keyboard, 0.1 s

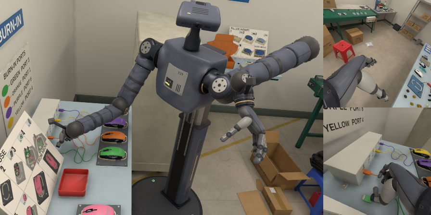R -378 954 1090, -45 89 -2, -6 0 100, 17, tips 17 25 107, 17 70 108, 6 43 74, -10 40 66, -21 39 59. L 317 526 658, -46 66 -59, -88 -24 42, 96, tips 15 12 123, 21 -106 124, 4 -106 125, -13 -107 122, -28 -104 102. Base. Camera 991, 7 53 85, 99 -14 0

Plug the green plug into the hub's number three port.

R> d4 f3 s3 q1 x1
